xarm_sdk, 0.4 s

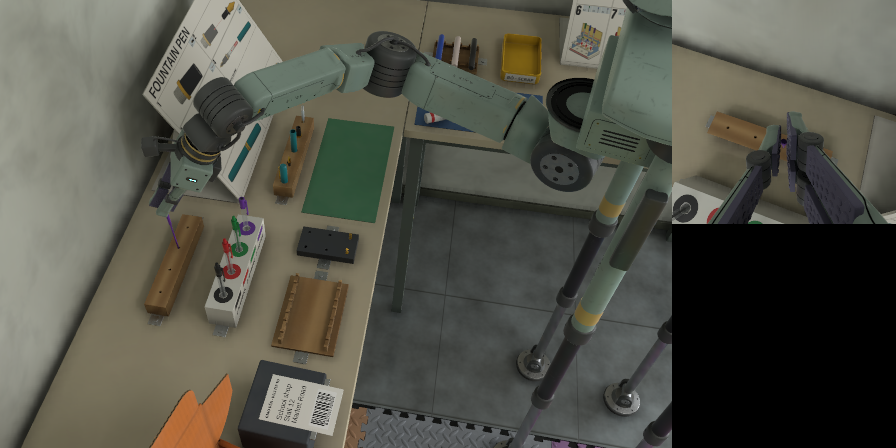R 850 340 936, 46 25 -85, 50 -87 1, 5. Camera 273 958 1865, 24 -58 -78, -93 -38 0
arm.set_servo_cartesian([849.7, 340.2, 936.1, 179.1, -31.4, 30.5])
arm.set_gripper_position(35)

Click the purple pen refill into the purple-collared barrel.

arm.set_servo_cartesian([849.5, 341.0, 965.6, 179.1, -31.5, 30.5])
arm.set_gripper_position(0)
